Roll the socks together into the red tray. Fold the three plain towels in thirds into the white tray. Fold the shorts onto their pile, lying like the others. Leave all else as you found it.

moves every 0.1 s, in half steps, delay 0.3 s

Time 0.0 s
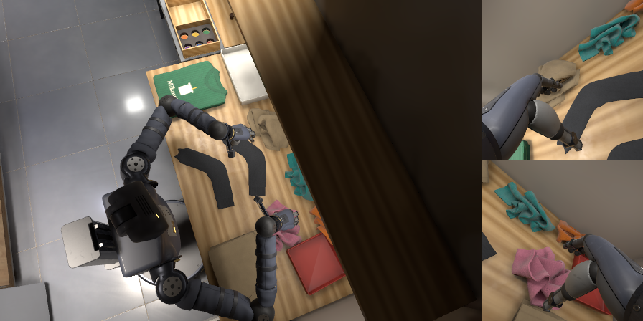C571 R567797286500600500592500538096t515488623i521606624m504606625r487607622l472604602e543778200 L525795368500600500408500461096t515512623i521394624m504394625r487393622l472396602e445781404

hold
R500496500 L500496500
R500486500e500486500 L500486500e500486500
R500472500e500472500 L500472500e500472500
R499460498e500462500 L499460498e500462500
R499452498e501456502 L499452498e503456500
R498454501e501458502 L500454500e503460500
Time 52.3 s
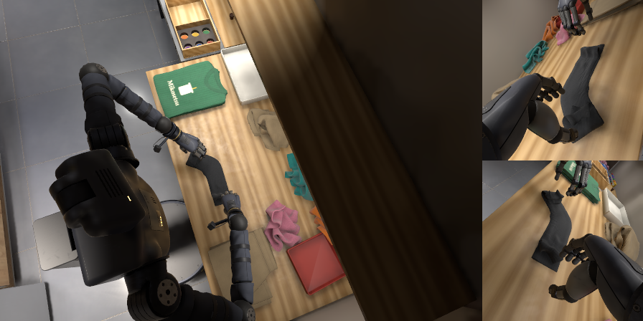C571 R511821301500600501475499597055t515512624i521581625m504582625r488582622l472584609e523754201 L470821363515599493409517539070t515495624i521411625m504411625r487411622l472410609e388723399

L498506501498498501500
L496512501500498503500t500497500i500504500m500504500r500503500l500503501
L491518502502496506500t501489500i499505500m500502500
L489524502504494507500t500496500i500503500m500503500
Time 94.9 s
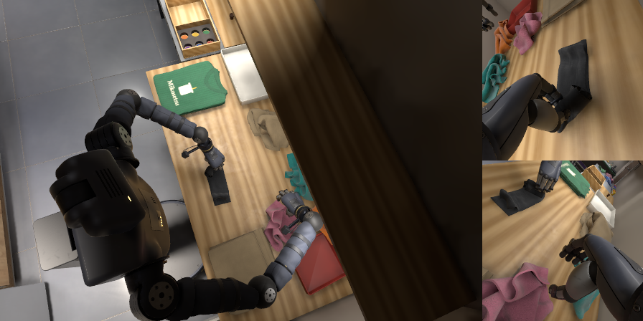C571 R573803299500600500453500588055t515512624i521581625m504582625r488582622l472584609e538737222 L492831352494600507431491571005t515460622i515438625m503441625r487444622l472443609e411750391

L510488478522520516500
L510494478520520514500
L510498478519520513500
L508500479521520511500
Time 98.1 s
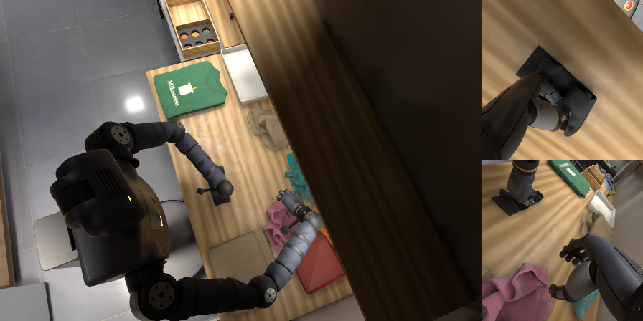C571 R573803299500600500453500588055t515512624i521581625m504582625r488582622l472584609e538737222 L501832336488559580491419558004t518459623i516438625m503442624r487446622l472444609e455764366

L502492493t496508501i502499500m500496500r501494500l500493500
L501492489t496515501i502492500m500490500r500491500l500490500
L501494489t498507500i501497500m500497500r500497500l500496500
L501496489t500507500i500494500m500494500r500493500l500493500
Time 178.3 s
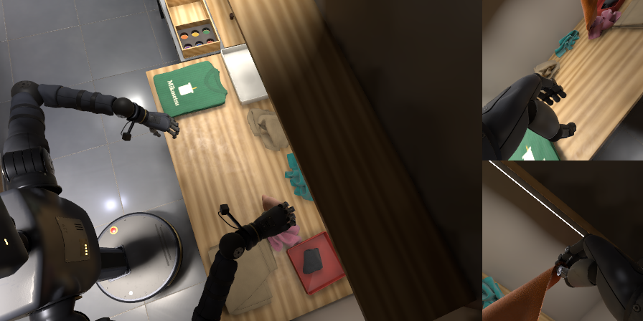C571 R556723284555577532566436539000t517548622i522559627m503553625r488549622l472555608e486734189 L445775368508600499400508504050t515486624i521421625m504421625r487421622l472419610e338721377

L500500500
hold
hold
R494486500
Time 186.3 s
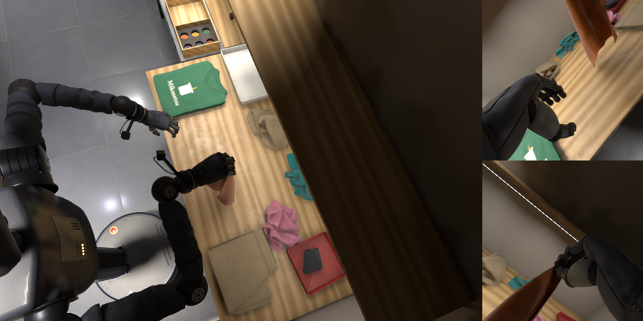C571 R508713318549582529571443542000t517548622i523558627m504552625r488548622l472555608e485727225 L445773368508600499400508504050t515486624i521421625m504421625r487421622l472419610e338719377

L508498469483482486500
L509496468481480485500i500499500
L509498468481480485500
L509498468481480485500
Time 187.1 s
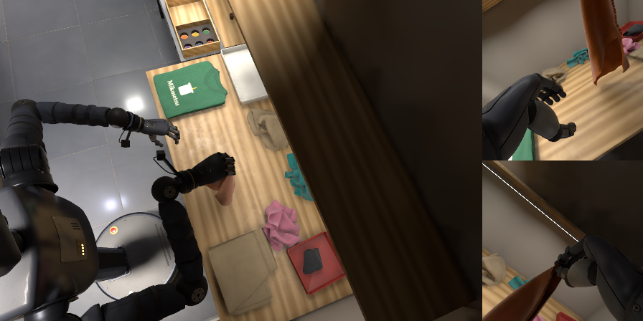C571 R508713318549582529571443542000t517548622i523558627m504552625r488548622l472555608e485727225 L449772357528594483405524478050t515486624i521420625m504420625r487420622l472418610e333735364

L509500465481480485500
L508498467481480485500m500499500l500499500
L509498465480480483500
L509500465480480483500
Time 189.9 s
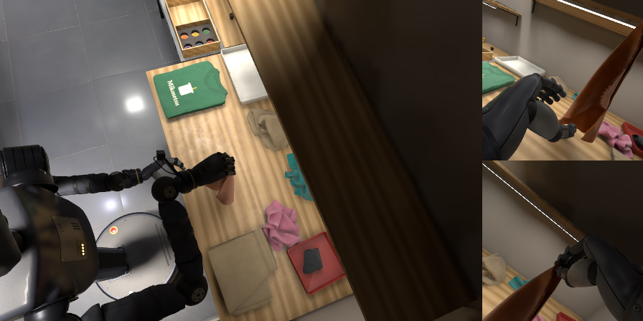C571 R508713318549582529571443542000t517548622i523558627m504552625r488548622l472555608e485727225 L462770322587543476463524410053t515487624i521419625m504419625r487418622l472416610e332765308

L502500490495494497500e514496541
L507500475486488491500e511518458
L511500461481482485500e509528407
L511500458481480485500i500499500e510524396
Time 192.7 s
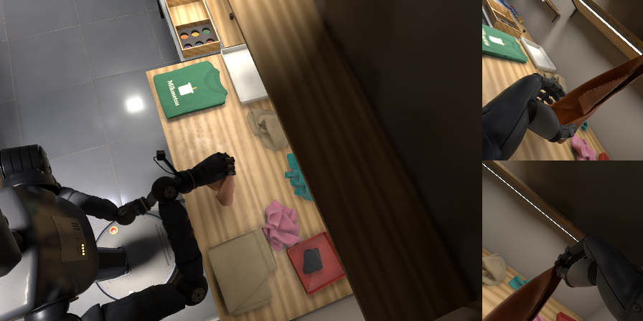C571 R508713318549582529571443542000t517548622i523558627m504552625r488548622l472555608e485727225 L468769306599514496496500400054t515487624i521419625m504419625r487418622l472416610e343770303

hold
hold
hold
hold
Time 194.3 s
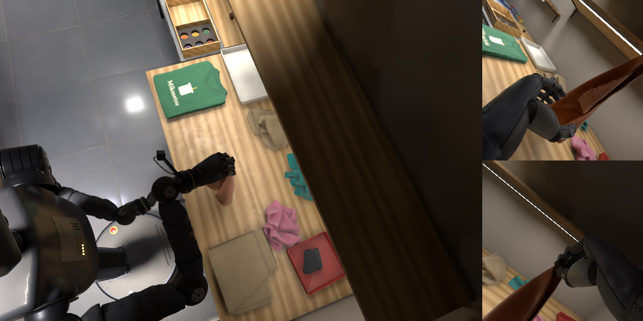C571 R508713318549582529571443542000t517548622i523558627m504552625r488548622l472555608e485727225 L468769306599514496496500400054t515487624i521419625m504419625r487418622l472416610e343770303

hold
L502492509500502503500e505500512
L508484515499504508500i500501500m500501500l501501500e508502522
L514472522498506513500e517504528
L519466528496510517500t500499500m500500501r500502500l500502500e527508540
L525464529496512520500t500493500i500503500m500501500e539510548
L528468526497512521500t500497500m500503500r500503500
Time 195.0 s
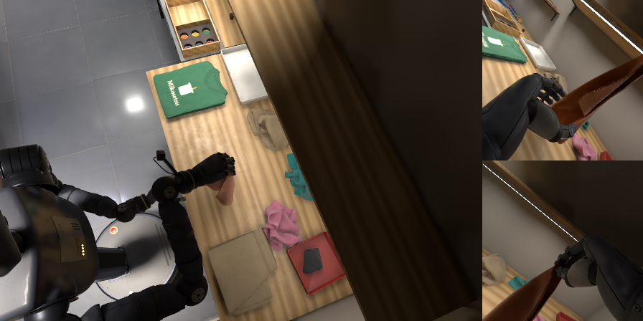C571 R508713318549582529571443542000t517548622i523558627m504552625r488548622l472555608e485727225 L469767308598519494494499400053t515487624i521419625m504419625r487418622l472417610e344770305

L533474522496514522500t500490499i500506500m500504499l500501500
L533480516496514522500t500499500i500502500m500503500r500503500l500502500
L533488514497512518500t500492499i500504499m500502499l500503500
L533498511499508511500t500501501i500501500m500503500r500503500
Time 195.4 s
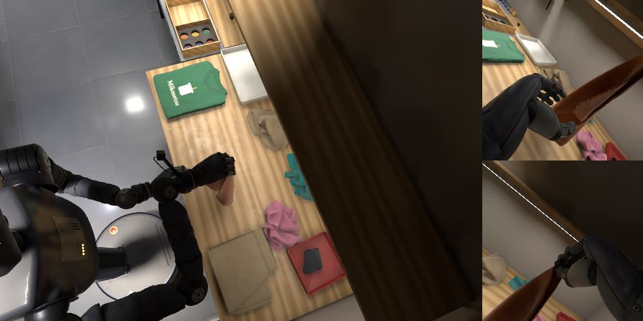C571 R508713318549582529571443542000t517548622i523558627m504552625r488548622l472555608e485727225 L473761314594530486487495401047t515483624i521421625m504420625r487420622l472418610e352772314

L535506504t500496500i500503500m500501500l500503500
L537512494498500501500t500502501m500502501r500503500l500501500e536502498
L538518486t500494499m500501500l500503500e533502495
L535520483t501487497i499506499m500504499r500502500e531500502
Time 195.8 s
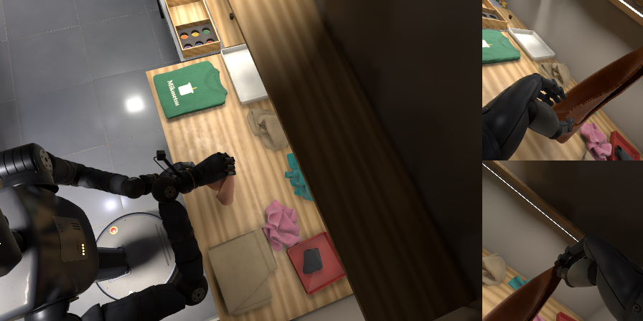C571 R508713318549582529571443542000t517548622i523558627m504552625r488548622l472555608e485727225 L481759317588542477479490403038t515478624i521425625m504424625r487424622l472421610e363773321

L528518486t500499500i499500500m500501500e526498509
L518514490t500506501m500501500e519498513
L507508496t499509502i501497501
Lm500501500
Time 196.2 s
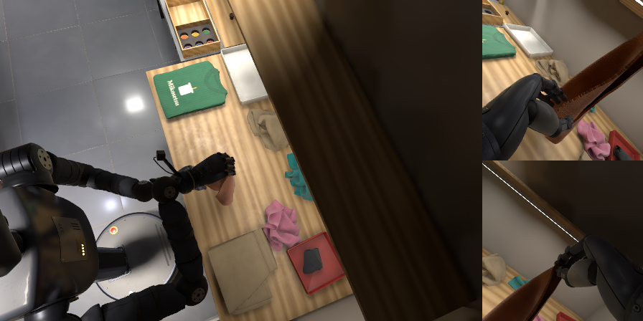C571 R508713318549582529571443542000t517548622i523558627m504552625r488548622l472555608e485727225 L489763314588542477479490403026t516470623i521430624m504427625r487427622l472424610e371773321

hold
hold
hold
hold
hold
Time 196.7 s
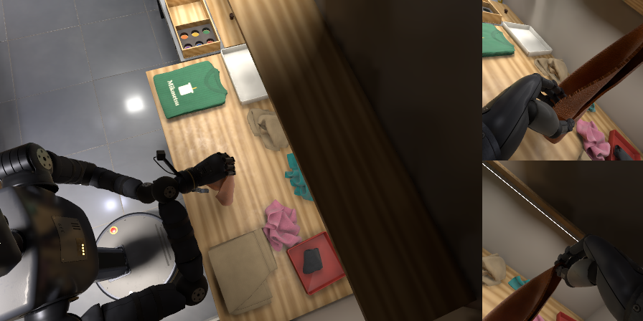C571 R508713318549582529571443542000t517548622i523558627m504552625r488548622l472555608e485727225 L491764313588542477480490403036t515479625i521427625m504428625r487427622l472425610e373773323

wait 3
Lt500496499i499502500r500503500l500503500
Lt501486497i499507499m500503499
L500500500t500495499i500502500m500501500
Lt501487497i500507498m500504499
Lt500504501i500499500m500499500r500503500l500503500
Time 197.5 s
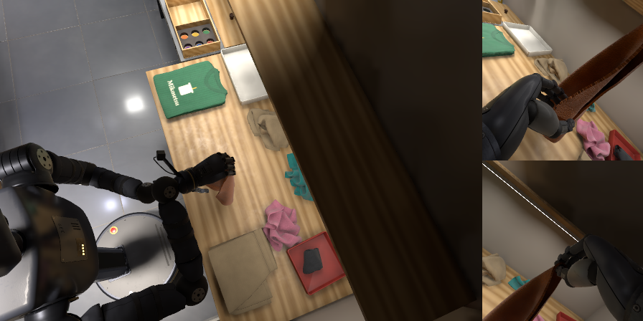C571 R508713318549582529571443542000t517548622i523558627m504552625r488548622l472555608e485727225 L491764313588542477480490403035t515478624i521428625m504428625r487428622l472425610e373773323

Lt501492498i500506499m500503500
Lt499507502i500499501m500502501
Lt500495499i500502500m500502500
Lt501485495i500507498m500504498r500502500l500503500
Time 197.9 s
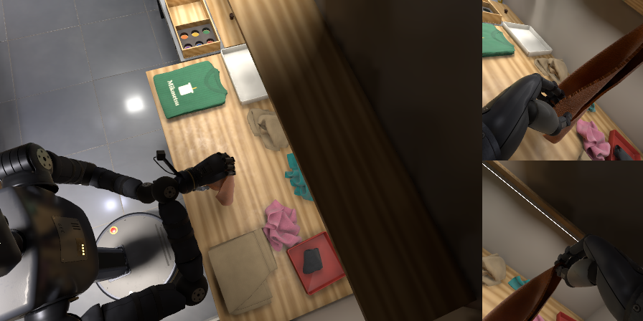C571 R508713318549582529571443542000t517548622i523558627m504552625r488548622l472555608e485727225 L491764313588542477480490403019t516467622i521434624m504431624r487430622l472428610e373773323

Lt500500501i500501500m500501500
Lt501492498i500506499m500504500r500505500l500505500
Lt499512504i500496502m500500502r500501500l501501500
Lm500501501
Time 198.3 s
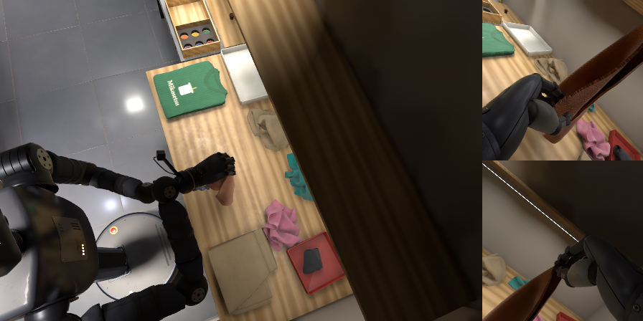C571 R508713318549582529571443542000t517548622i523558627m504552625r488548622l472555608e485727225 L491764313588542477480490403013t516463622i521437624m504433624r487433622l472431610e373773323

Li500496501
Lt500499500i500501500r500505500l500505500
Lt501489497i500506499m500503499r500502500l500502500
L501500502t500496500i500505500m500505500r500504500l500503499
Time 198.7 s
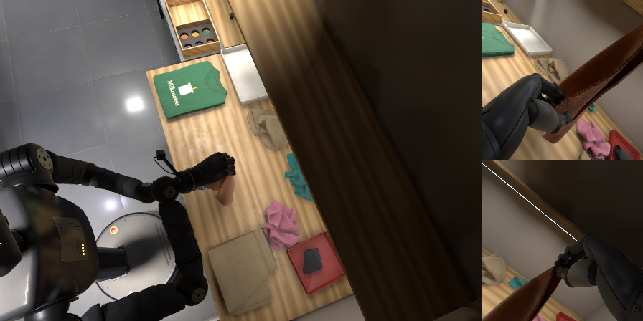C571 R508713318549582529571443542000t517548622i523558627m504552625r488548622l472555608e485727225 L491764313588542477480490403016t515467624i521436625m504435625r487435622l473434610e373773323

Lt501490497i500505499m500504499
L498500501t499503501i500500501m500502500
Lt500493498i500505499m500503499r500505500l500505500
Lt502480491i499512495m500506497
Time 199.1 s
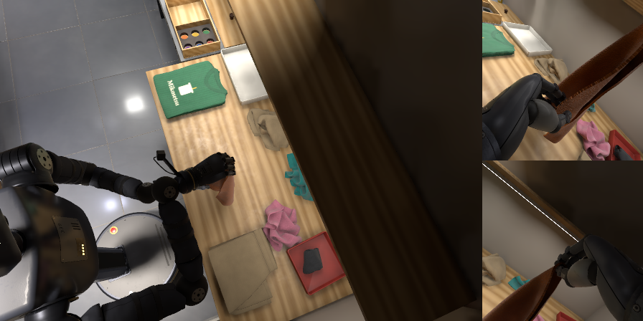C571 R508713318549582529571443542000t517548622i523558627m504552625r488548622l472555608e485727225 L491764313588542477480490403009t516463623i521440625m504438625r487438622l473437609e373773323

Lt505465480i499521490m500511495r500504500l500505500
Lt505467481r500502500
Lt505469482
Li502521491r500501500l500501500
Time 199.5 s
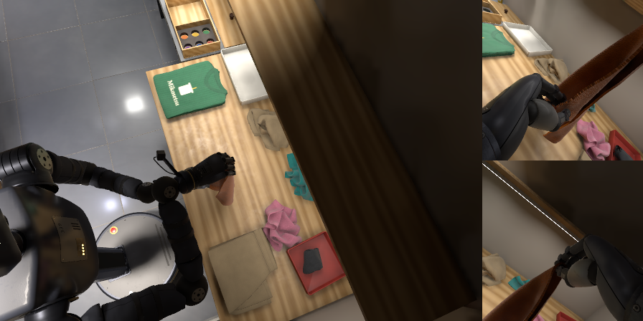C571 R508713318549582529571443542000t517548622i523558627m504552625r488548622l472555608e485727225 L491764314588542477480490403001t516459622i521443625m504442624r487443622l473441609e373773323

L500500500t506469481m501509497r500502500l500502500
Li501522490
Lt505470482i499523490r500502500
Lt504470482m501509496l500501500
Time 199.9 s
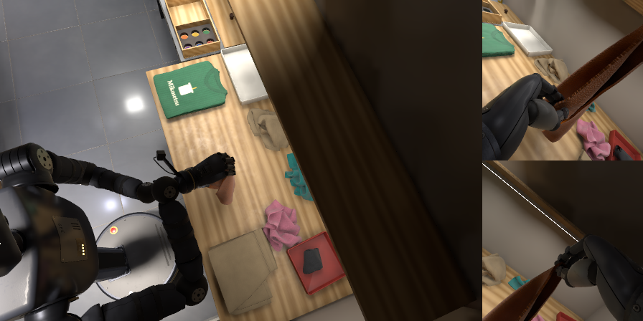C571 R508713318549582529571443542000t517548622i523558627m504552625r488548622l472555608e485727225 L491764314588542477480490403000t514456621i518442625m503444623r487445622l473444609e373773323

hold
L500498503501502502500t504470481i497524489m501509496r500501500l500501500
L498496507505504503500
R499500498 L495492512508508503500t505469481r500501500l500501500
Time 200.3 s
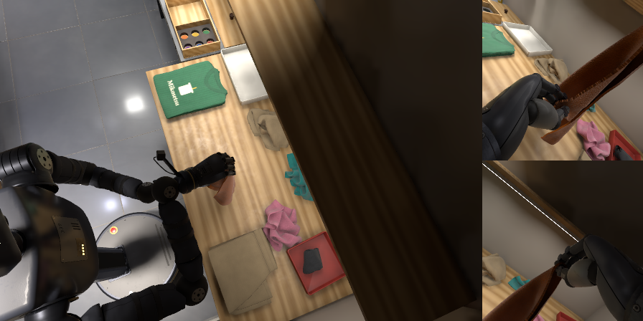C571 R508713318549582529571443542000t517548622i523558627m504552625r488548622l472555608e485727225 L491764314588542477480490403000t516454621i522442625m503445624r487447622l472445609e373773323

R499500498500498500500 L493490519512512505500
R497500497 L493486525515516508500
R496498498498500501500 L491482529518520511500m502510496r500501500l500501500
R496498498498500501500 L488480532521520511500i497525489
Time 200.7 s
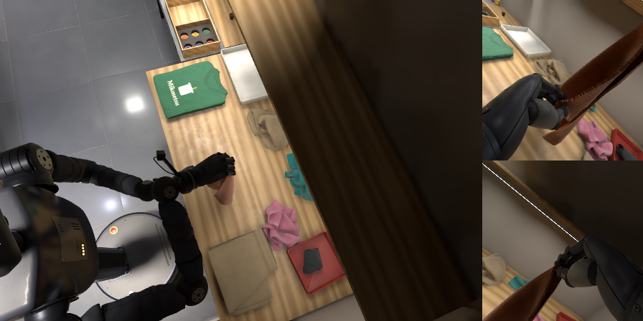C571 R508713318549582529571443542000t517548622i523558627m504552625r488548622l472555608e485727225 L490764315586544476477493403000t516454621i523442625m503446624r487448622l472447609e373772326

R496498498 L489480533522520510500m501510495e498464576
R496500495498498501500 L489478533519522510500
R495500494 L491476532519522510500t505468480i498525488r500501500
R495500494 L491476532521520511500l500501500
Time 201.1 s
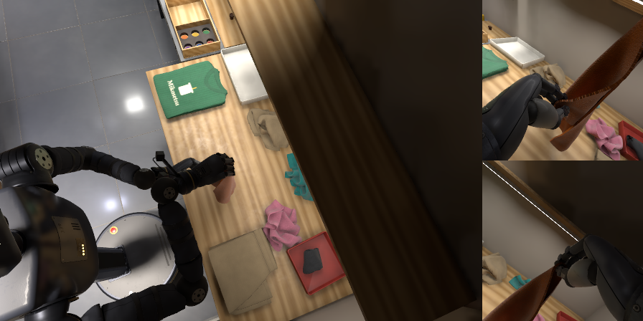C571 R507713318549583529571443542000t517548622i523558627m504552625r488548622l472555608e485727225 L488761321579554471464503407000t517454621i522442626m505446625r487449622l472448609e372768339

R495500494500500503500 L489476530521520511500
R495498494 L491476532521522511500m501510495
R493498495e505494496 L489476533519522510500
R492500497498498501500 L489474533521520508500
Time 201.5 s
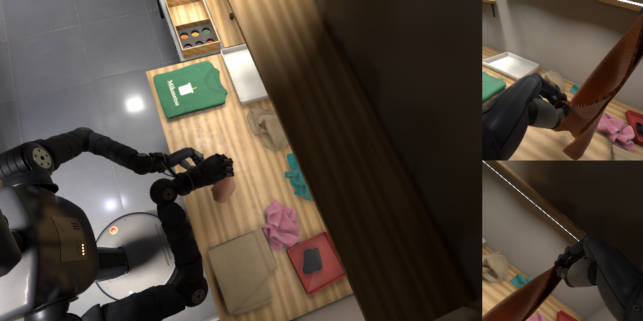C571 R506713317548583529571444543000t517548622i523558627m504552625r488548622l472555608e485727224 L486756328570564468449513415000t517454621i522443626m504446624r487450622l472448609e372759354

R493500495 L491474532524518506500
R493502492 L491474532525516505500
R493504492498498501500 L489474530525516505500
R492506494 L489472533527516503500
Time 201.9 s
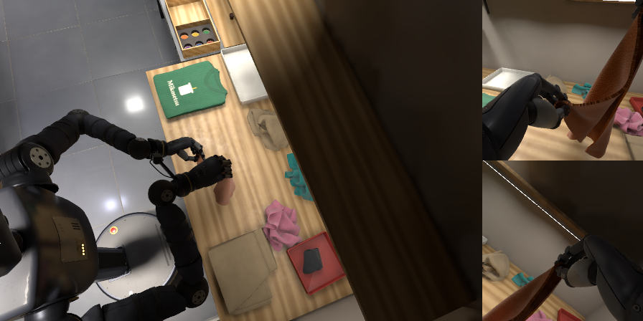C571 R505713316546584529571446544000t517548622i523558627m504552625r488548622l472555608e486727224 L483751335559574468435520426000t517454621i523443626m504447624r487450622l472449609e370747367

R491508492500498503500 L489472533525516502500
R488512492500498503500 L489470533525516502500
R488512492498498501500 L489468533525516502500
R488512492498498501500 L489466530527516503500e481440527
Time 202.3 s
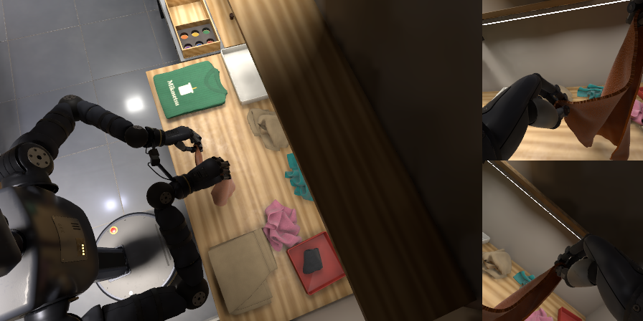C571 R503714314545584528571446545000t517548622i523558627m504552625r488548622l472555608e486727223 L481746342553581477426531440000t517454621i523443626m504447624r487450622l472449609e367736375

R488512492498498501500 L489466530527516503500
R488514492498498501500 L488462529527514500500
R485516492498498501500 L487458527527512500500
R484516490498498501500 L487454525527512498500
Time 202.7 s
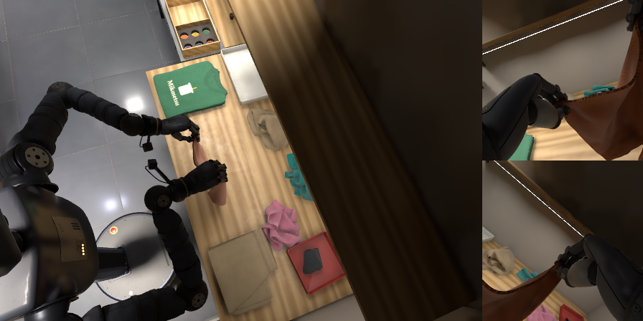C571 R501716313544585529571448547000t517548622i523558627m504552625r488548622l472555608e485729221 L478739350549586487419539456000t517454621i523443626m504447624r487450622l472449609e363724381

R484518490498498501500 L490454522526510496500
R485516492500498503500 L490460519523508499500
R489512494 L493468514516506500500
R493508495 L497478508510504499500
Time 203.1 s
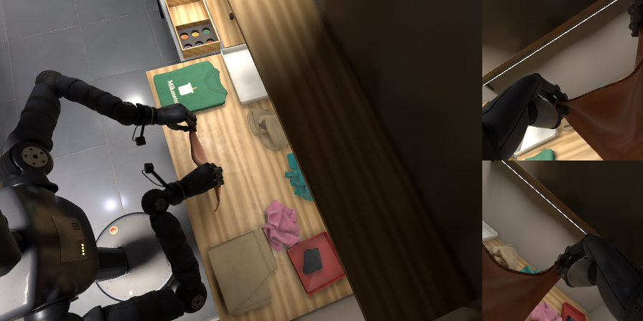C571 R498720311543586528571449548000t517547622i523558627m504552625r488548622l472555608e484732219 L475731356548588500415546473000t517453621i523443626m504447624r487450622l472449609e359714384

L498490504
L500498503502500499500
L500500500
hold
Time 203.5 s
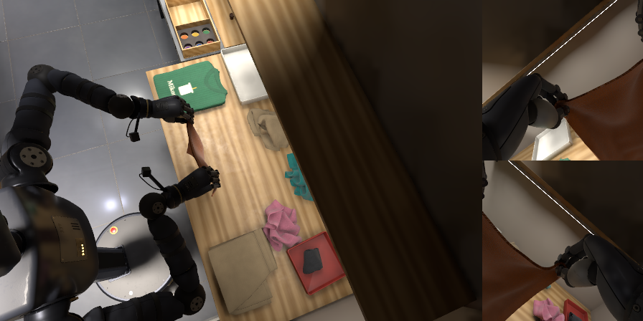C571 R495723310541586529571450549000t517547622i523558627m504552625r488548622l472555608e483734218 L474724360549587509415550484000t517453621i523443626m504447624r487450622l472449609e357709385

hold
hold
hold
B497500500
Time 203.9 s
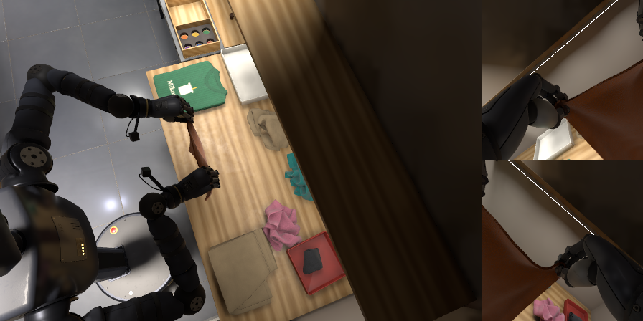C571 R495723310541587529571450549000t517547622i523558627m504552625r488548622l472555608e483734218 L474723360549587509415550484000t517453621i523443626m504447624r487450622l472449609e357709385

B486500500
B471500500
B457500500
B448500500
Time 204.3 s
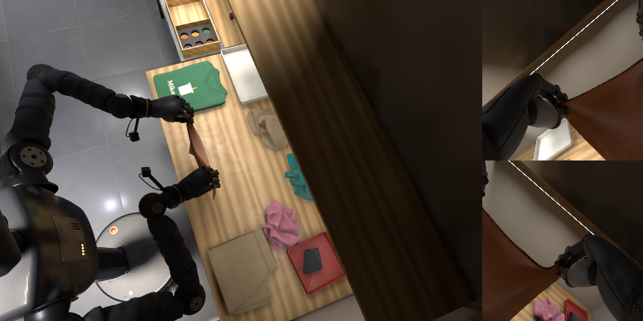C571 R495723310541587529571450549000t517547622i523558627m504552625r488548622l472555608e483734218 L474723360549587509415550484000t517453621i523443626m504447624r487450622l472449609e357709385

B444500500
B446500500
B453500500
B466500500
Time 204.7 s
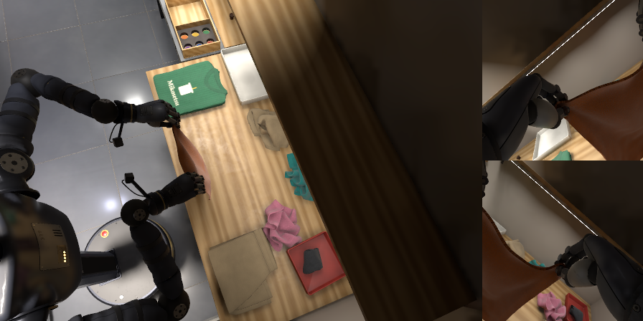C571 R480723303541587529572450549000t517547622i523558627m504552625r488548622l472555608e468734211 L459724354549587509415550484000t517453621i523443626m504447624r487450622l472449609e341709379

B481500500
hold
hold
hold
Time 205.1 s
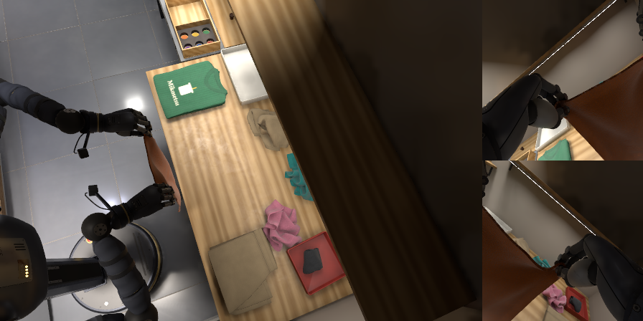C571 R460722295542586529571449549000t517547622i523558627m504552625r488548622l472555608e449734204 L439723345550586509415551484000t517453621i523443626m504447624r487450622l472449609e323709371

hold
hold
hold
hold
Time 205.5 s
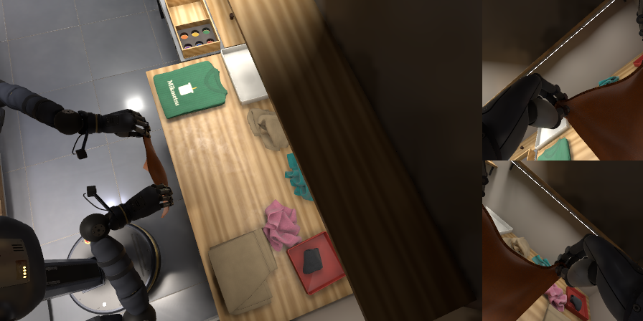C571 R460723295541587529571450549000t517547622i523558627m504552625r488548622l472555608e448734203 L439723345549587509415550484000t517453621i523443626m504447624r487450622l472449609e321709370

hold
hold
hold
hold
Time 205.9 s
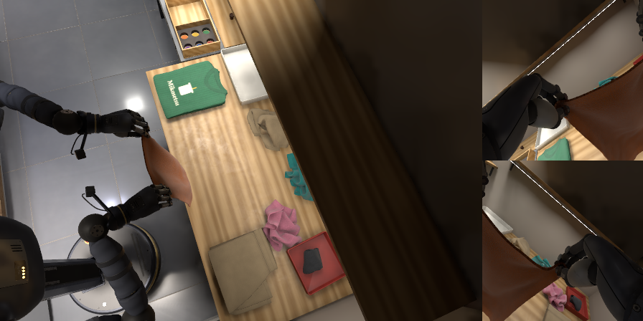C571 R459723295541586529571450549000t517547622i523558627m504552625r488548622l472555608e448734203 L438723345549586509415550484000t517453621i523443626m504447624r487450622l472449609e321709370

R499506498e500508500 L499506498e500508500
R500520500e500522500 L500520500e500522500
R500538500e500536500 L500536500e500536500
R500548500e499546498 L500550500e499544498
